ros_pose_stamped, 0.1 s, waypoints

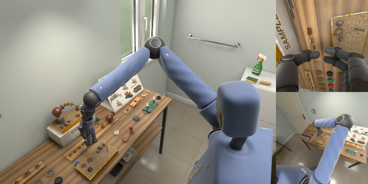R 792 84 111, 19 8 -98, -96 21 -17, 10, tips 0 -17 159, 15 15 160, -15 16 160. Base. Camera 120 515 995, 45 -68 -58, -83 -55 0
pose: {position: {x: 0.7922, y: 0.0842, z: 0.1111}, orientation: {x: -0.630, y: 0.770, z: -0.028, w: 0.099}}
gripper: {position: 0.0101}
thumb: {thumb_x: 0.0000, thumb_y: -0.0171, thumb_z: 0.1587}
index: {index_x: 0.0152, index_y: 0.0155, index_z: 0.1600}
middle: {middle_x: -0.0152, middle_y: 0.0157, middle_z: 0.1599}
base: {forward: 0.0000, left: 0.0000, turn_left: 0.000}

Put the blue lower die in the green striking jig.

pose: {position: {x: 0.7921, y: 0.0861, z: 0.1110}, orientation: {x: -0.638, y: 0.763, z: -0.028, w: 0.099}}
gripper: {position: 0.0132}
thumb: {thumb_x: 0.0000, thumb_y: -0.0206, thumb_z: 0.1587}
index: {index_x: 0.0152, index_y: 0.0191, index_z: 0.1601}
middle: {middle_x: -0.0152, middle_y: 0.0193, middle_z: 0.1600}
base: {forward: 0.0000, left: -0.0001, turn_left: 0.000}
